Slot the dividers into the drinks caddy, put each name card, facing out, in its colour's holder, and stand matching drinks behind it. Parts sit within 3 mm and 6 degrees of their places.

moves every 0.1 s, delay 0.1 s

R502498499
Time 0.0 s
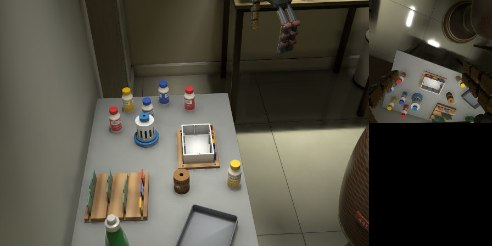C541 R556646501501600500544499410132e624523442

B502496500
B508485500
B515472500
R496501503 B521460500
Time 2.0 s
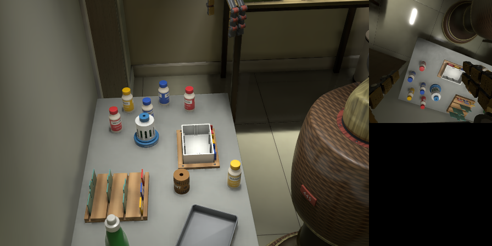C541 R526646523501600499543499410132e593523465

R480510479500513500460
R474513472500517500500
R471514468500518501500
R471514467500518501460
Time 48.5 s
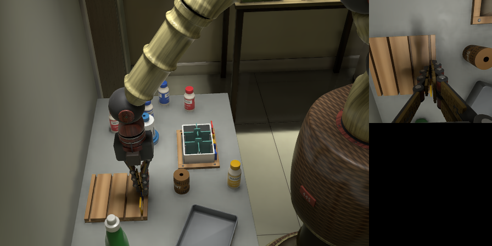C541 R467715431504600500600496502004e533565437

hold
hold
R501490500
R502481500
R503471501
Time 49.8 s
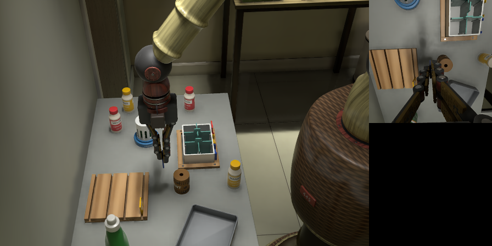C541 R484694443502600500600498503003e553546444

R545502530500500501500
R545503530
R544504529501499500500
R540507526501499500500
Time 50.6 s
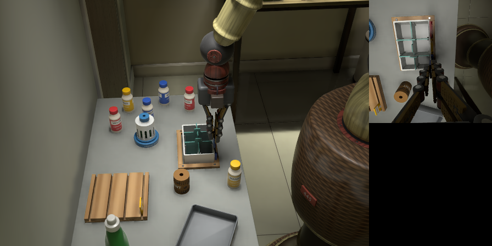C541 R518700466500600499600500504003e568540455

hold
hold
hold
hold
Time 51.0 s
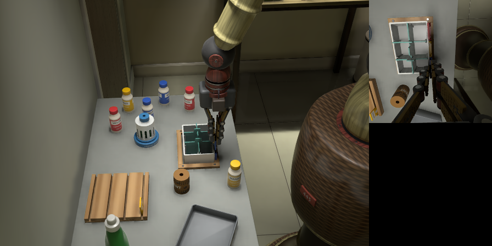C541 R519703466501600500600499504003e566541456

R501500499
R501502499
R502503499500500501500
R502503500
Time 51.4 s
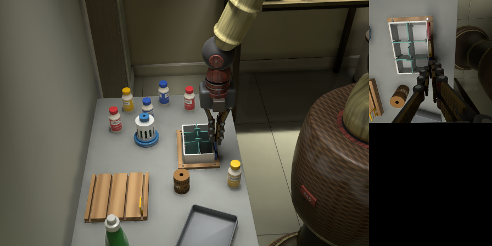C541 R519704466501600500600499504003e566541456

R502503500
R501503500
R501503499
R501504499
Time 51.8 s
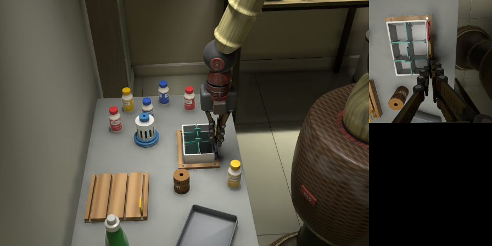C541 R519706466500600500600500504003e564543456

R501504500
R500503500
R500503500
R501503499
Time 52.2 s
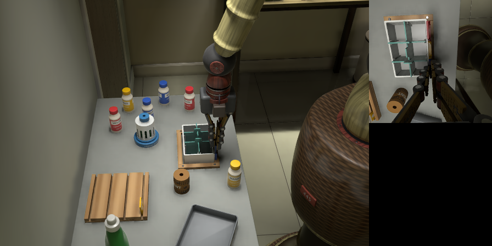C541 R519708466500600500600500504003e563544457

R502502499500500500510
R501500500500500500507
hold
hold
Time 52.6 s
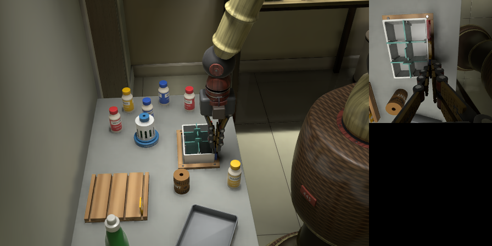C541 R519709466500600500600500504003e562545457

hold
R502498499
hold
hold
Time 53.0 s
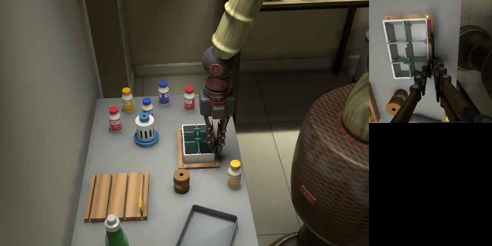C541 R519709466500600500600500504013e562545457

hold
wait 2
R501490500
R500482499
R497474496
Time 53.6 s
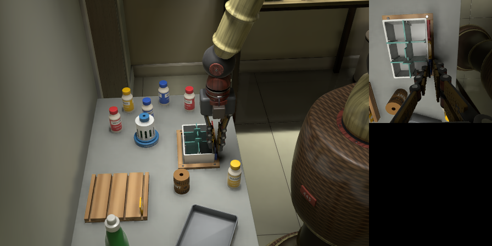C541 R519708466500600500600500504013e563544457

R493471491
R483476482
R473485473
R466494467500500499500
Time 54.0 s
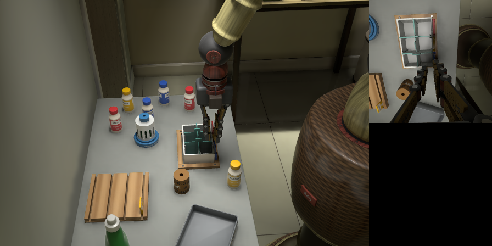C541 R513697461500600500600500504013e567539451

R463500465500501499509
R463503464
R463503464499500500500
R463502463
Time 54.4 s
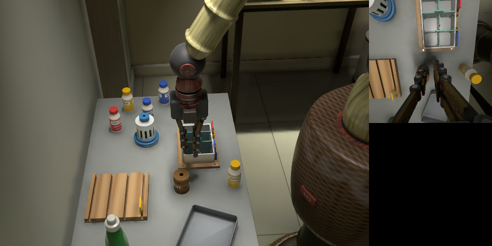C541 R498697447502600501600498503013e559543445

R463502463499500500500
R462503464
R463505465
R467507468499501500500
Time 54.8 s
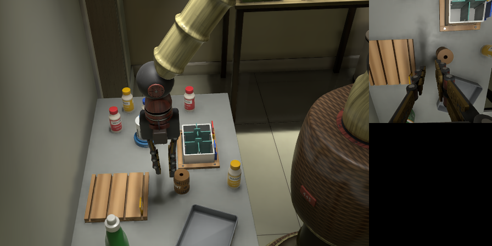C541 R481699431503600501600497503022e548550438

R472510473
R481512482
R491512490
R498507496
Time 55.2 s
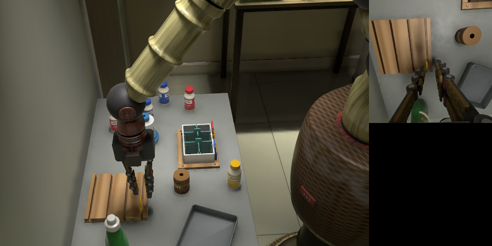C541 R468704420504600501600496502022e539559431

hold
R501498501
hold
hold
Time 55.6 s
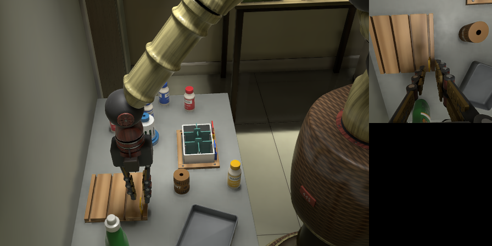C541 R468706419503600500600497502022e538560431

hold
R501503500500500501496
R502508500500500502500
R502513500
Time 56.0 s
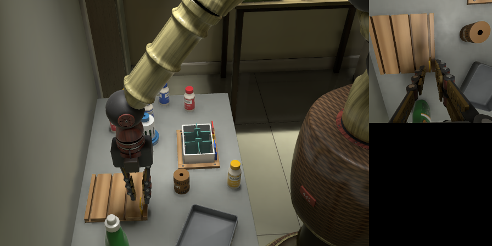C541 R468708419502600500600498502022e537561431

R501514500
R500513500
R501510500
R502504500500500501500
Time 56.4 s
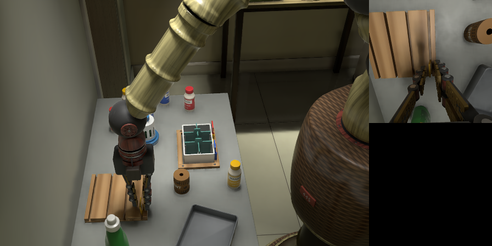C541 R467714419502600500600498502018e535564430

hold
hold
R501498500500500500482
hold
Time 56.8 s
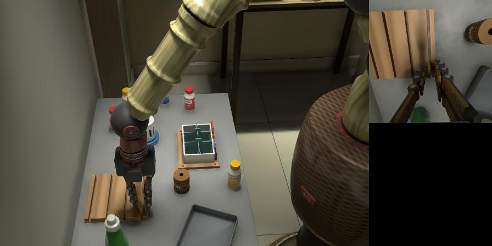C541 R468715419501600500600499502018e535565430

hold
hold
hold
hold
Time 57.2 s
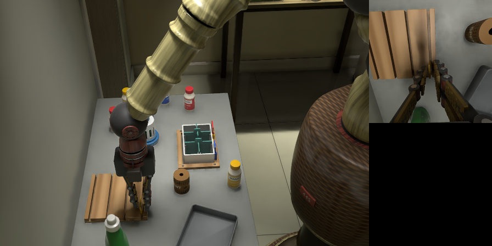C541 R468715419501600500600499502013e535565430

hold
hold
hold
hold
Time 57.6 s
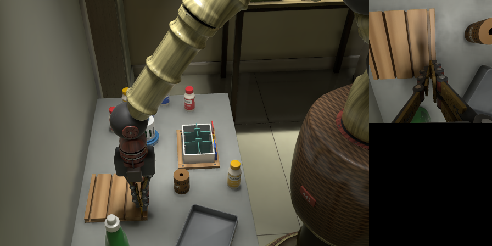C541 R468715419501600500600499502004e535565430

hold
hold
R501491500
R502483501
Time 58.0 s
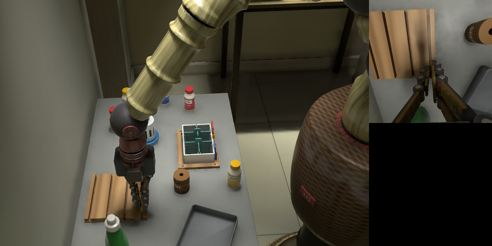C541 R468715419501600500600499502003e535565430

R503474503
R507469506
R513468513
R519473521
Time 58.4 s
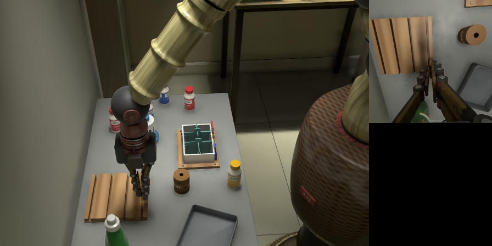C541 R469704421501600500600499502003e540558432

R525480529
R530486534
R532490537
R533492538
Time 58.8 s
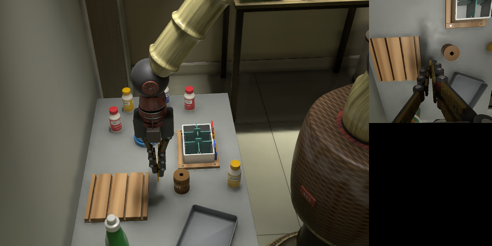C541 R481696434500600499600500502003e549549438

R534494538501499500500
R535494538
R534493538
R534493538
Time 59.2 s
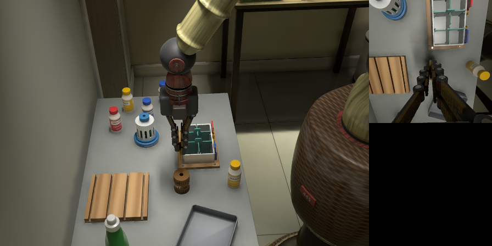C541 R495693450500600499600500503003e559542446

R534494538
R533496538
R532501536501499499500
R529507532
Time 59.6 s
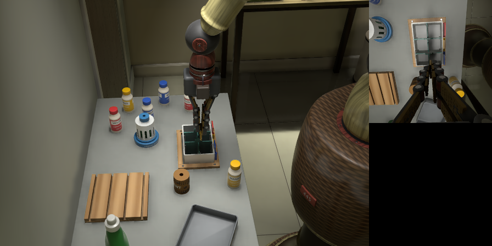C541 R510692467500600499600500503003e569538454

R522515524
R515521517
R509521509
R504517503
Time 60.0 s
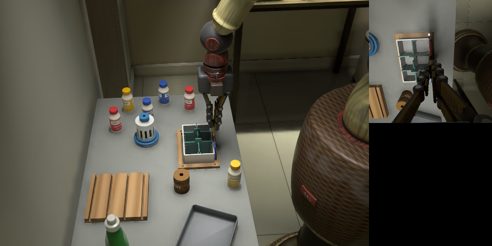C541 R518699477501600499600499504003e569539460

R502508500
hold
hold
hold
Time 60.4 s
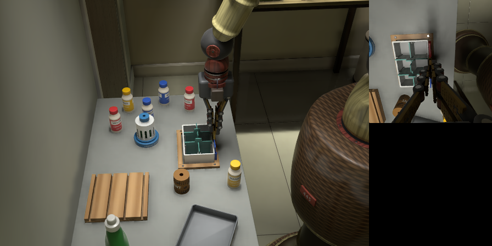C541 R519703477501600500600499504003e566542461

R501499500
R501501500
R501503499
R501503499
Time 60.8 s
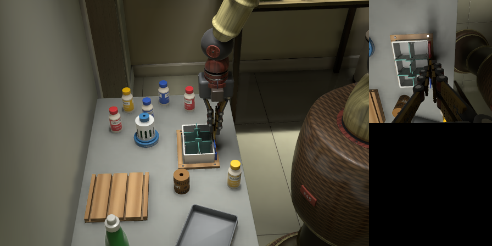C541 R519704477501600500600499504003e566542461

R501503499
R502503500
R502504500
R501504500
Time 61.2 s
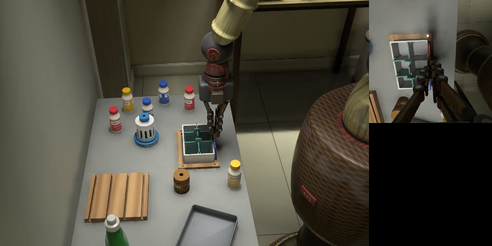C541 R519706477501600500600499504003e564544462

R500503499
R500503499
R501503499
R502503500
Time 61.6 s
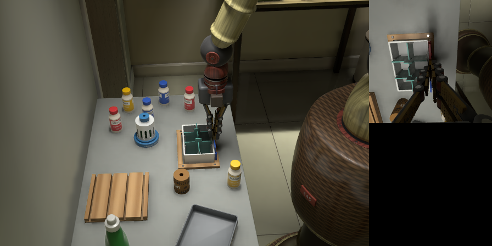C541 R518708477501600500600499504003e562545462

R502503500501500501510
R501501500501500501507
R501499499500500500500
hold
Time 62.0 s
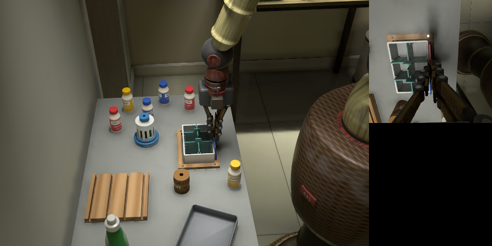C541 R518709477500600501600500504004e562546462

hold
hold
hold
hold
R502490500
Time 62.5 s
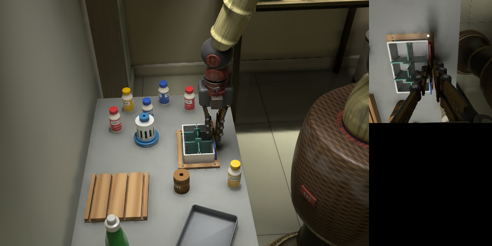C541 R518710477500600500600500504013e562546462

R501482501
R499474506500501500500
R496472513500502500500
R491476527500505500500
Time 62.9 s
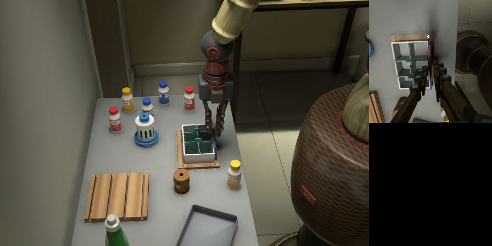C541 R518703478500600500600500504013e566542461

R486483540500507500529
R483489547500507500500
R482492550500507500500
R483492550501508500500
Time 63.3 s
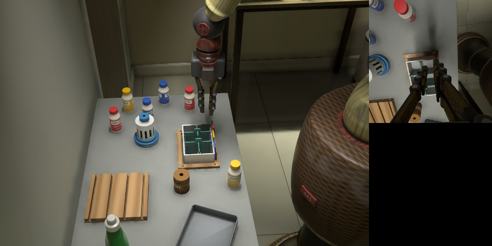C541 R512696494500600500600500495013e567541468

R483492549501508500500
R484493547501507500500
R485495543501507500500
R490500531501505501500
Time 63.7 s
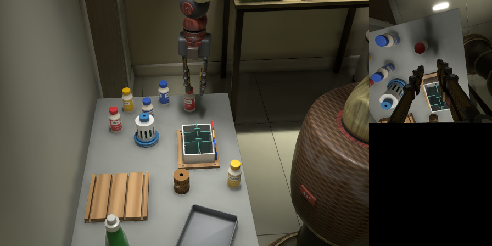C541 R504693515501600499599499483035e563545478

R494504519501503501500
R498503507
R501500501
hold
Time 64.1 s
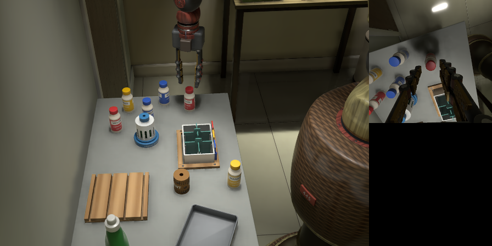C541 R501695525501600499598499478042e560549484

hold
R502506500500500500494
R502513500
R502515500
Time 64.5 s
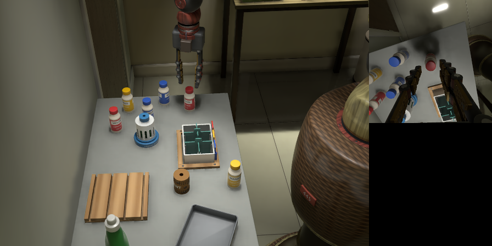C541 R501697525501600500598499478042e559551485

R501512500
R501506499
R501500499
hold
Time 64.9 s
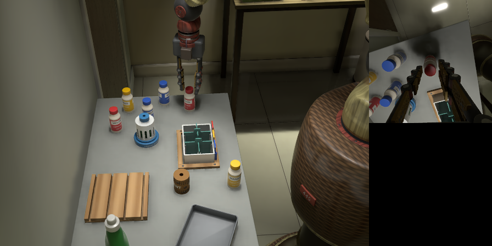C541 R501702525501600500598499478036e558553486

R502498500500500500485
hold
hold
hold
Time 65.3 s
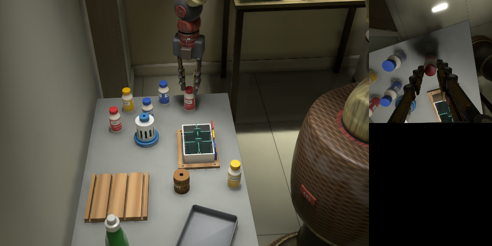C541 R501702526501600500598499478026e558553486

hold
R501498499501500500494
hold
hold
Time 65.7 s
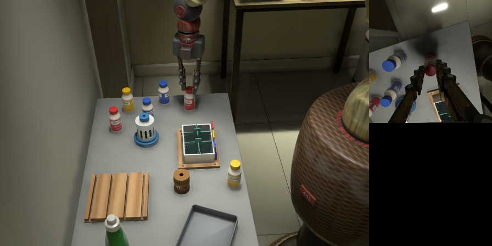C541 R501702525501600500598499478026e558553486

hold
R502491500
R502483499
R501477497500501501500
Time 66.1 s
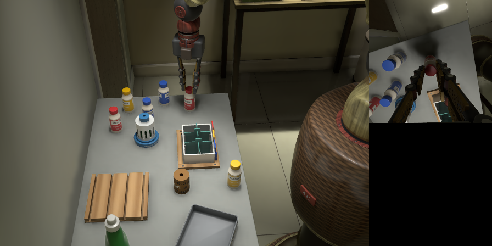C541 R501701525501600500598499478025e558552485

R501476492
R501477481500504500500
R501480468499506499500
R500482458499508500500
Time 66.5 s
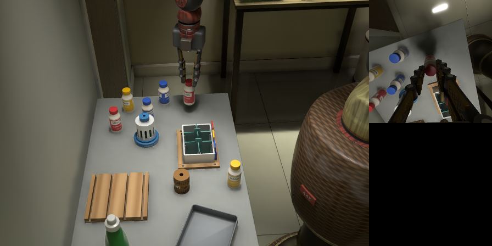C541 R501691521500600501597500475025e562546480

R501482454500509500500
R502483453499509500500
R501485454499509500500
R500489458499508500500
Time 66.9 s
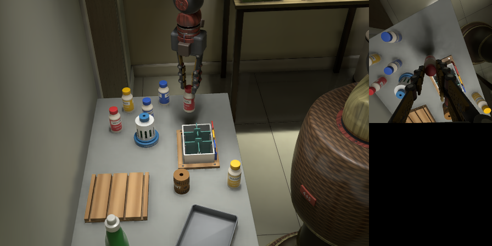C541 R501683500500600501592500461025e568538466

R500494464499507500500
R501501477
R501506491499502500500
R501504498
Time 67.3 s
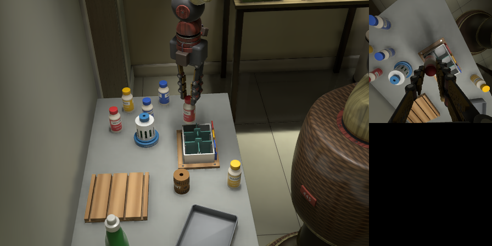C541 R501682487501600501589500454025e569537462

hold
hold
R502498499
hold
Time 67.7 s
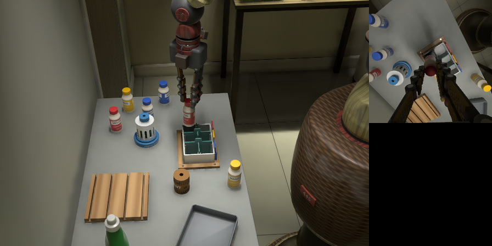C541 R500684487501600500588499453025e568538462

hold
R502504500
R503509500
R502513499
